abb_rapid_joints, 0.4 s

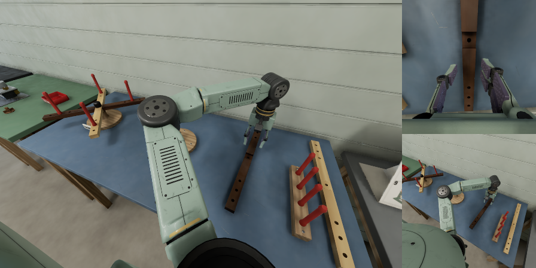R joints -51 105 85 100 75 93 135, 730 -5 61, 0 0 -100, 8 100 0, 50. Torso joints 587. Base. Head 23 42. Camera 233 33 503, 68 29 -67, 39 -92 0
MoveAbsJ [-50.8,104.5,84.5,99.5,74.7,93.0,135.0], vmax, fine, tool0;
g_MoveTo 50.4;
Set_torso [587.2];
Set_base [0.0,0.0,0.0];
Set_head [22.9,42.1];

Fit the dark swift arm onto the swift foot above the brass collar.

MoveAbsJ [-50.8,102.8,86.4,100.7,76.7,91.1,134.7], vmax, fine, tool0;
